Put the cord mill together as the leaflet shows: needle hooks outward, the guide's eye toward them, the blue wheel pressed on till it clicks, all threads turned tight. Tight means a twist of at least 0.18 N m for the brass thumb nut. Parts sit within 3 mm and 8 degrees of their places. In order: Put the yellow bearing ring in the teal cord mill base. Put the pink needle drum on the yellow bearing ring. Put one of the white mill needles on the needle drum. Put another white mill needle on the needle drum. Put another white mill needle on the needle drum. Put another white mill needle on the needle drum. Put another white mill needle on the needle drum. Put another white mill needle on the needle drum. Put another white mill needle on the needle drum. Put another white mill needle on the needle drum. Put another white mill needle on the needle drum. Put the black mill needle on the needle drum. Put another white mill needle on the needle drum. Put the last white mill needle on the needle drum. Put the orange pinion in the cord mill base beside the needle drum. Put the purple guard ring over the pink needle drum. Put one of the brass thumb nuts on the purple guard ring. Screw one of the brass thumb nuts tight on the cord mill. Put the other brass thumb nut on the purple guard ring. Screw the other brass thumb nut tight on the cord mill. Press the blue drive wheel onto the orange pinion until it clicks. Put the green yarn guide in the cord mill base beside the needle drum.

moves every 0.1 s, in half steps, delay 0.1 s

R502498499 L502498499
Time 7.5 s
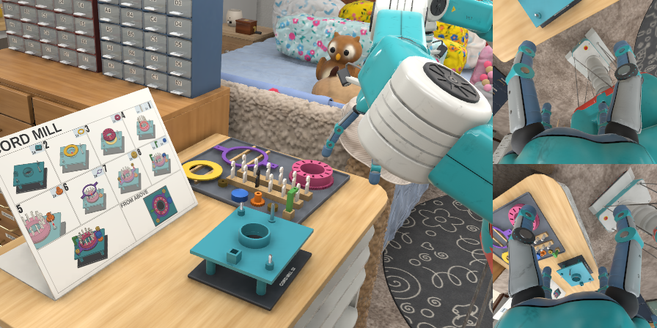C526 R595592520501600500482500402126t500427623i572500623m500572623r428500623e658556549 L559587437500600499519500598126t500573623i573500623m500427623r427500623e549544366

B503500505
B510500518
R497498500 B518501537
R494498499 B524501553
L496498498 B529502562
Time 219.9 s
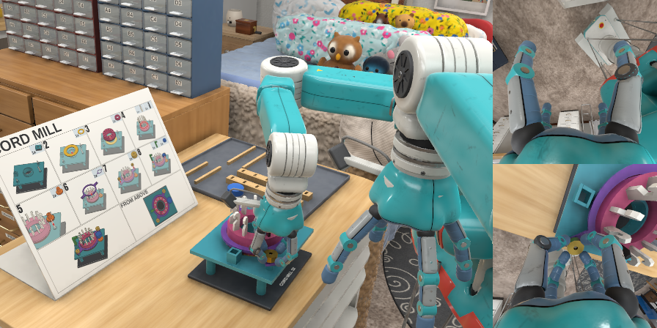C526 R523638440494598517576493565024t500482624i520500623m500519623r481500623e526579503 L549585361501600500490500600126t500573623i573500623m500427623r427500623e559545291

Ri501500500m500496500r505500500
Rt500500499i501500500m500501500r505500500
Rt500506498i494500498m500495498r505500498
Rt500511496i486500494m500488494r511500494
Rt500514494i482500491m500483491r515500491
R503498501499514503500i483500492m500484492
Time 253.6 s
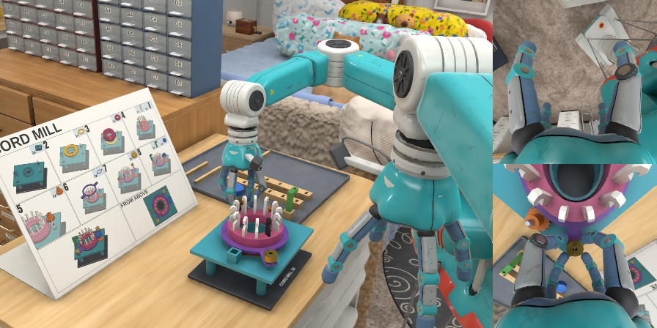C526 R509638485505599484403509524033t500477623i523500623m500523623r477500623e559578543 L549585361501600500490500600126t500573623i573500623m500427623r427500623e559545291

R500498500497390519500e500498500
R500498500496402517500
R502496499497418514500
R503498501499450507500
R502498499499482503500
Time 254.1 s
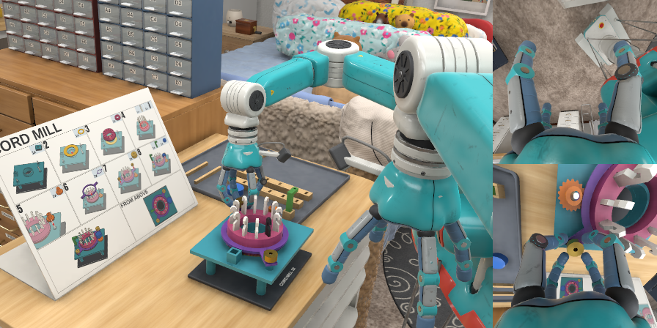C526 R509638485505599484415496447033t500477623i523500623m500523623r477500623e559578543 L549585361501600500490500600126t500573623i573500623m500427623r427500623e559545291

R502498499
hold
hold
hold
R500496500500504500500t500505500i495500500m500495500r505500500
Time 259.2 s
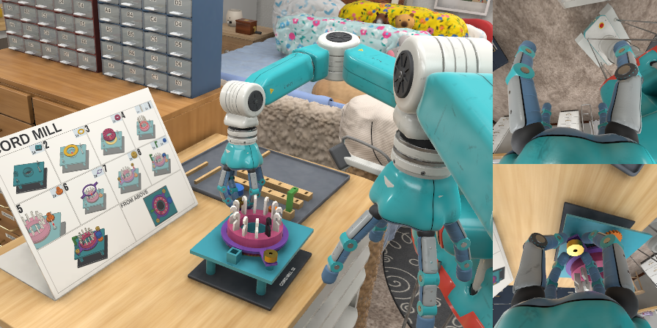C526 R509638485505598483570484431034t500476623i523500624m500523624r476500623e559574543 L549585361501600500490500600126t500573623i573500623m500427623r427500623e559545291

R500496500497390519500
R500498500495390519500
R502498499494390517500r501500500e498500501
R503496501497390519500
R500496500495390519500
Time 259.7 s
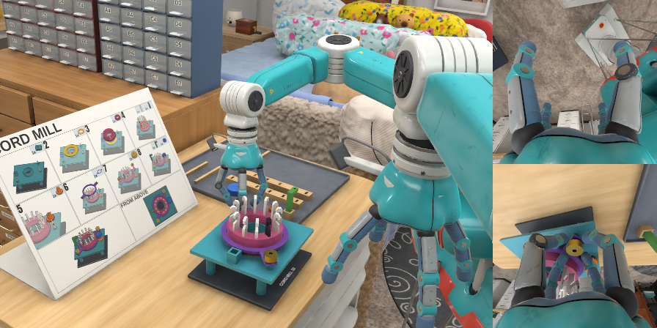C526 R509638485506598483596499526033t500477623i523500624m500523624r476500623e559575543 L549585361500600500490500600126t500573623i573500623m500427623r427500623e559545291

R502498499494388517500m500500499
R503498501497390519500
R503498501497390519500
R502498499495390519500
R500498500494390517500e497498499
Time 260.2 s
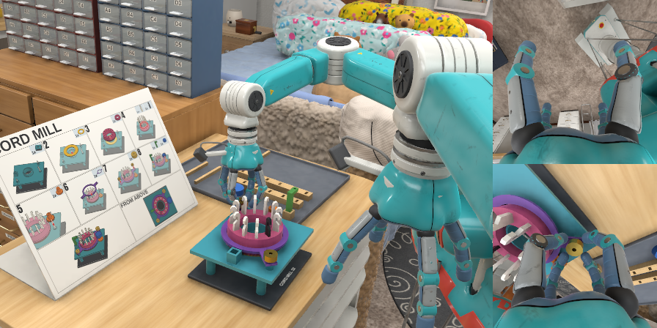C526 R509638485506599484525514596033t500477623i523500624m500523623r477500623e559576543 L549585361501600500490500600126t500573623i573500623m500427623r427500623e559545291

R500496500495390519500
R502496499495390519500
R503496501497388519500
R503498501497388519500
R500498500494390517500
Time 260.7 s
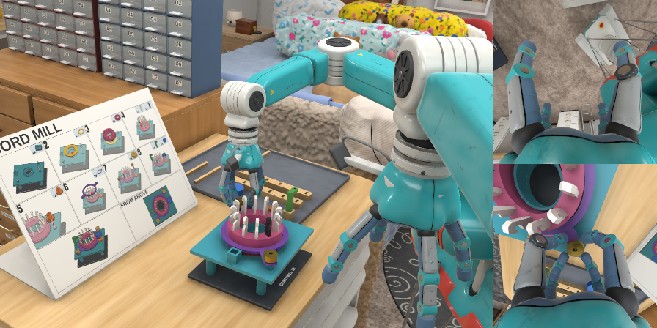C526 R509638485505599484429515568033t500477623i523500624m500523623r477500623e559577543 L549585361501600500490500600126t500573623i573500623m500427623r427500623e559546291

R500498500496390517500
R502498499497390519500
R502498499495390519500
R502496499496400517500e500496500
R500496500497418514500
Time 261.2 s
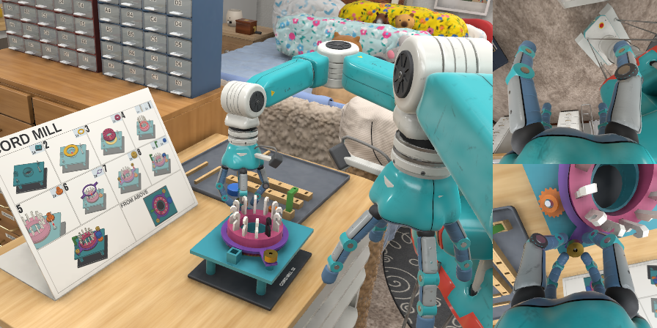C526 R509638485505599484404500473033t500477623i523500624m500523623r477500623e559578543 L549585361501600500490500600126t500573623i573500623m500427623r427500623e559546291

R500496500499452507500
R503498501499482503500
hold
hold
hold
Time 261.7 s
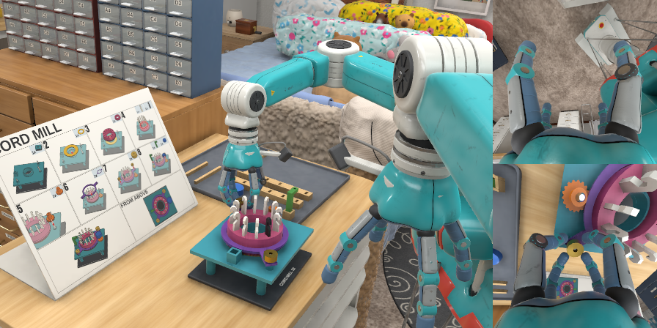C526 R509638485505599483416495446033t500477623i523500624m500523623r477500623e559578543 L549585361501600500490500600126t500573623i573500623m500427623r427500623e559546291

hold
R500498500500504500500t500504500i495500499m500497500r503500500
R500498500501508497500t500505500i494500499m500496500r504500500
R502498499501510497500t500505500
R502496499499514498500t500505500i495500500m500496500r504500500
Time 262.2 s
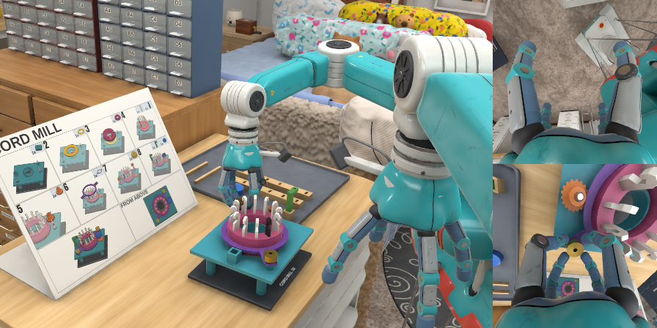C526 R509638485505599484414496449027t500481623i520500623m500521623r479500623e559578543 L549585361501600500490500600126t500573623i573500623m500427623r427500623e559546291

R503496501500532496500t500505500i496500500m500496500r504500500
R501498502503556490500t500502500i495500500m500496500r504500500
R500498500506582487500t500502499i498500499m500499500r501500500
R500498500504600483500t500506497i492500496m500493497r506500497
R500498500504608483500t500511495i486500493m500487494r512500494
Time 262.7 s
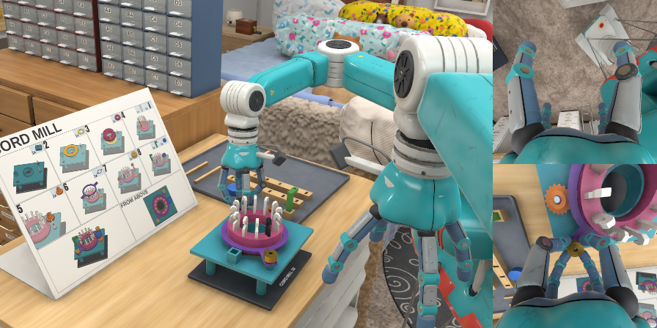C526 R509638485505599484400505498022t500483624i517500624m500518623r482500623e559578543 L549585361501600500490500600126t500573623i573500623m500427623r427500623e559546291

R501498502504610483500t500513493i483500490m500484491r516500491
R501496502506610483500i483500491m500485492r515500492
R501496502505610481500e497488499
R503496501503610481500i484500492m500486493r514500493
R503496501504610483500t500512494
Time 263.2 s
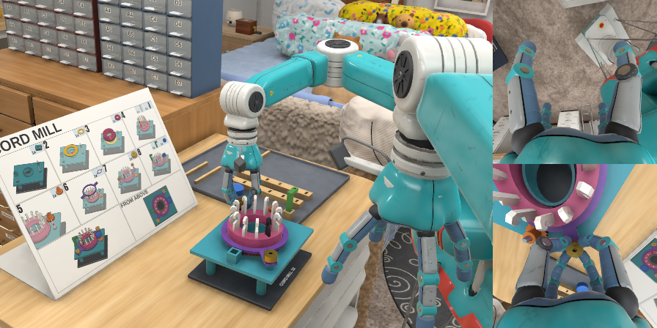C526 R509639485506599484448516584019t500484623i516500622m500516622r483500622e558576543 L549585361501600500490500600126t500573623i573500623m500427623r427500623e559546291

R503496501503610481500
R503496501505610481500
R503496501505610481500
R503496501503610481500
R503496501503610481500i486499493r515499492
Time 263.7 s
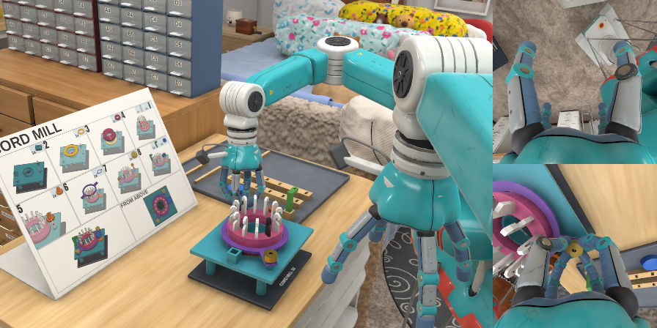C526 R509638485506599484548512587019t500484623i515500622m500516622r483500623e558576543 L549585361501600500490500600126t500573623i573500623m500427623r427500623e559546291

R503496501503610481500
R504498500505610481500
R504498499505610481500i487499494r516499491e497492499
R502496499503610481500
R502496499503610481500
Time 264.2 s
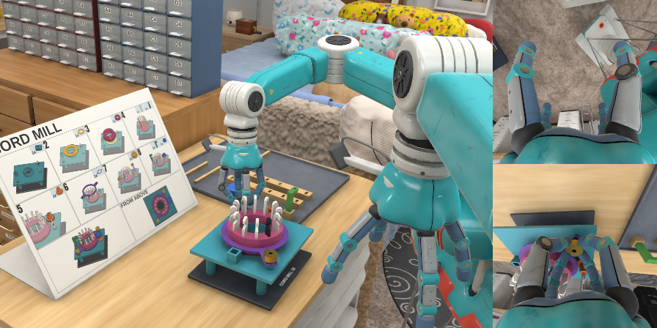C526 R509638485505599484600495503019t500484623i515500621m500517622r483500623e559574543 L549585361500600500490500600126t500573623i573500623m500427623r427500623e559545291

R504498499503610481500
R502498499503610481500
R502498499503610481500
R502498499503610481500e499492498
R502498499503610481500
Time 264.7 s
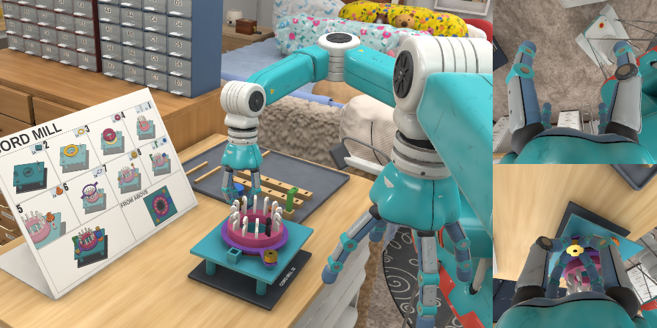C526 R509638485505598483552483416019t500485623i516500622m500517623r483500622e559573543 L549585361501600500490500600126t500573623i573500623m500427623r427500623e559545291

R502498499503608481500
R502498499502598484500
R502498499503582486500t500509495i488499495m500486493r512499494
R502498499501548491500t500508496i489499496m500488494r510499496
R502498499499518498500i490499496m500489494r509499496
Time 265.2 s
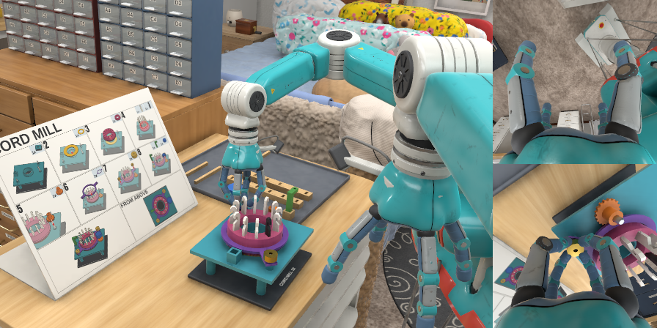C526 R509638485505599484467486407019t500485623i516500623m500517623r484500622e559572543 L549585361501600500490500600126t500573623i573500623m500427623r427500623e559545291

Ri490499495r509499496
Rt500509496i488499494m500487493r511499495
R500498500499498498500t500506497i492499496m500491496r507499497
R500498500500496500500t500502499i497500499m500497499r503500499
R500498500499488503500t500499500i501500500m500501500r499500500
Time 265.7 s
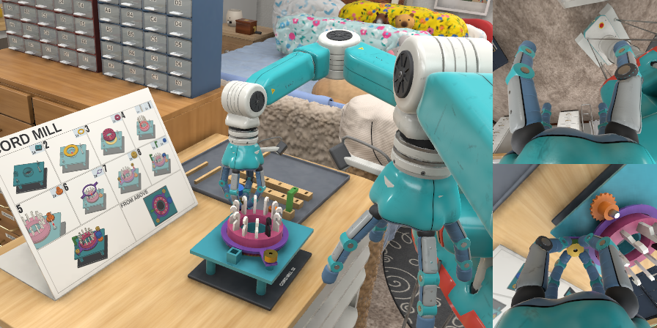C526 R509638485505599484464487408020t500484623i516500623m500517623r483500622e559572543 L549585361501600500490500600126t500573623i573500623m500427623r427500623e559545291

R502498499498468505500t500498500i502500500m500502500r498500500
R502498499497444510500t500497500i503500500m500503500r497500500
R500498500497418514500t500496500i504500500m500504500r496500500
R500498500496398517500t500496500r496500500
R502498499494390517500m500502500r498500500e499500498
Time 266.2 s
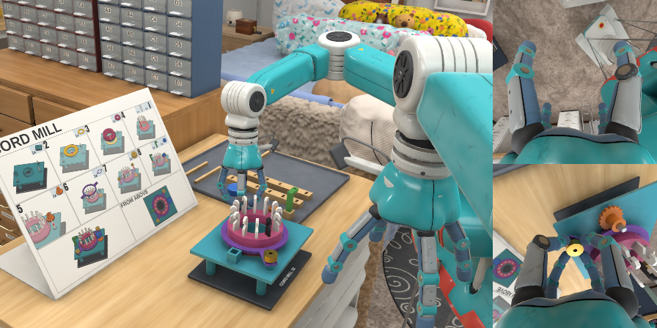C526 R509639485505599483515483403028t500480623i520500623m500521623r480500622e559574543 L549585361501600500490500600126t500573623i573500623m500427623r427500623e559545291

R503496501494390517500t500498500i503500500m500501500
R501496502495390519500r499500501
R502498499497390519500t500499500
R502498499497390519500
R503498501495390519500
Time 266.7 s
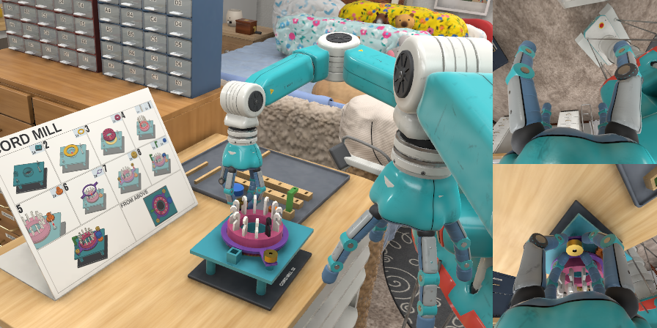C526 R509638485506598483593489465032t500477623i523500623m500523623r477500623e558574543 L549585361501600500490500600126t500573623i573500623m500427623r427500623e559545291

R501496502495390519500
R500496500497390519500
R502498499496390517500e497500499
R502498499494390517500
R502496499495390519500
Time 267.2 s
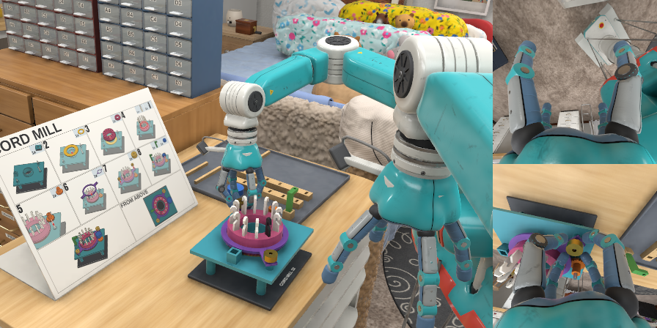C526 R509638485506598483578506563032t500477623i524500623m500523623r477500623e558575543 L549585361501600500490500600126t500573623i573500623m500427623r427500623e559545291

R502498499495390519500
R502498499497390519500
R501498502497390519500
R500496500494390517500
R502498499494390517500
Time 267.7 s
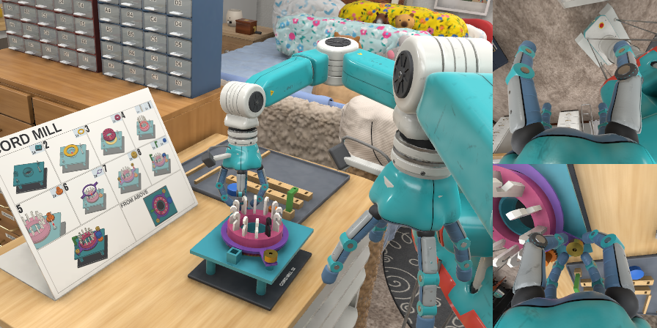C526 R509638485505599484485517597032t500477623i524500623m500523623r477500623e559577543 L549585361501600500490500600126t500573623i573500623m500427623r427500623e559545291

R502498499497390519500e501498502
R502496499497390519500
R500496500494390517500
R501496502494390517500
R503498501497390519500
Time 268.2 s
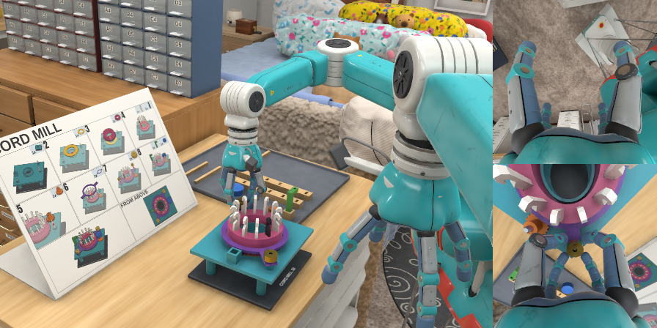C526 R509638485505599484407511535032t500477623i524500623m500523623r477500623e559577543 L549585361501600500490500600126t500573623i573500623m500427623r427500623e559546291

R502498499497392519500
R500498500496402517500
R501498502496418512500
R502498499499450507500
R502498499
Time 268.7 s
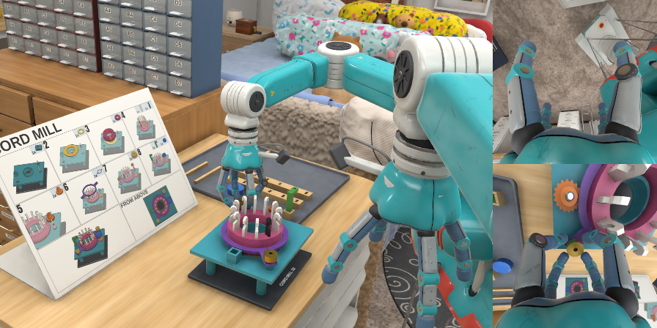C526 R509638485505599484413496450032t500477623i524500623m500523623r477500623e559579543 L549585361501600500490500600126t500573623i573500623m500427623r427500623e559546291

hold
hold
hold
R502496499500504500500t500504500i495500500m500496500r504500500
R502496499500508500500i494500500m500495500r505500500e500490500
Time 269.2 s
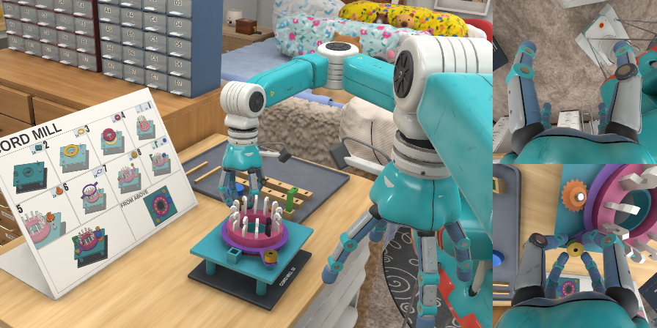C526 R509639485505599484415496448032t500477623i524500623m500523623r477500623e559579543 L549585361501600500490500600126t500573623i573500623m500427623r427500623e559546291

R500498500500508500500t500504500m500495500r505500500
R500498500499512498500t500504500i494500499m500495500r505500500
R501498502500534494500t500504500i494500499m500495500r505500500
R503496501503558490500t500504500i494500500m500494500r501500500
R503496501506582487500t500503498i493500497m500494497r506500497
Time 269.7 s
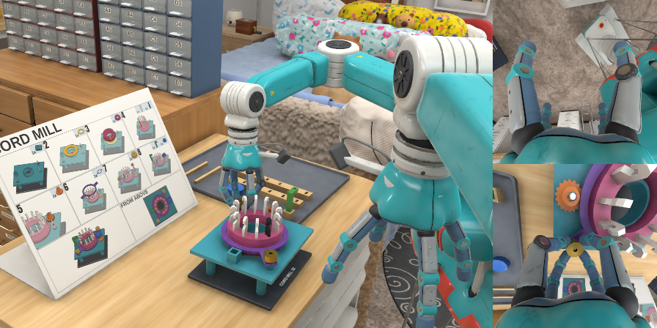C526 R509639485505598483406499467022t500483623i518500624m500517624r482500624e559578543 L549585361501600500490500600126t500573623i573500623m500427623r427500623e559546291

R501498502504600483500t500509495i485500492m500485492r515500492
R501498502504608483500t500514492i477500486m500477486r523500487
R501498502506608483500t500515492i477500486m500477486r522500487
R501496502505610481500t500514492m500478487
R501496502503610481500
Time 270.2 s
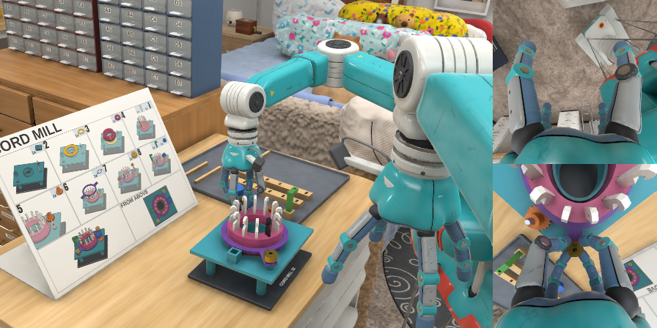C526 R509639485505599484419513557019t500483623i516500623m500515623r484500623e558578543 L549585361501600500490500600126t500573623i573500623m500427623r427500623e559546291

R503496501504610483500m500479488e503490501
R503496501504610483500i479500487m500480488
R501496502503610481500
R503496501503610481500
R502496499505610481500
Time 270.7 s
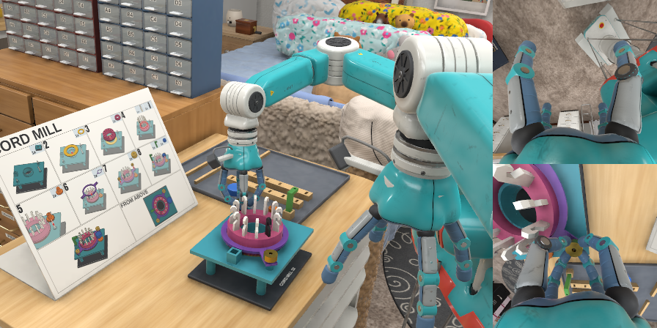C526 R509639485505598484510516598019t500483623i515500622m500515622r484500623e559576543 L549585361500600500490501600126t500573623i573500623m500427623r427500623e559545291

R502496499505610481500t500515492i480500489m500480489
R503496501503608481500e498490501
R501496502503608481500
R500496500503610481500
R500496500503610481500i481500490m500479488r523500486
